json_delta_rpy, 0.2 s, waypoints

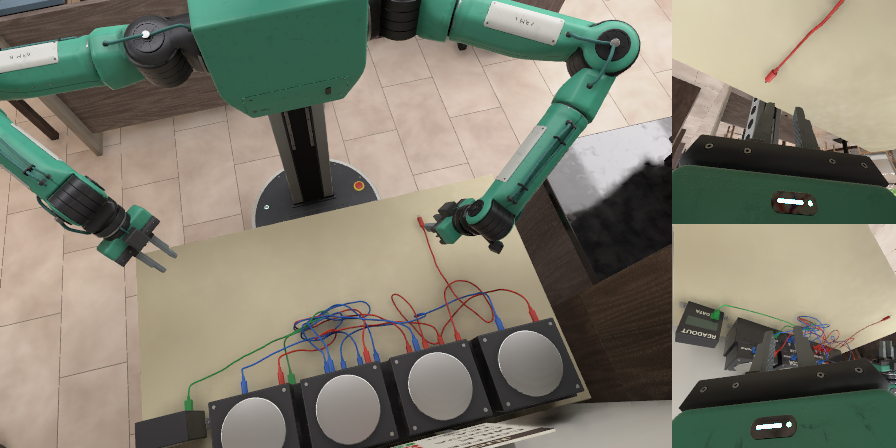R 424 -351 256, 34 36 -87, -72 70 1, 26. L 429 263 118, -42 -28 -86, 51 -86 3, 26. Base. Camera 801 -32 1098, -40 5 -91, 23 97 -4

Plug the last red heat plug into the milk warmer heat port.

{"right": {"position": {"x": 0.4, "y": -0.4, "z": 0.4}, "rotation": {"roll": -0.1, "pitch": 0.0, "yaw": -0.5}}, "left": {"position": {"x": -35.2, "y": 3.2, "z": -30.0}, "rotation": {"roll": 1.3, "pitch": 0.5, "yaw": -21.8}}, "base": {"forward": 0.5, "left": -0.4, "turn_left": 0.0}}
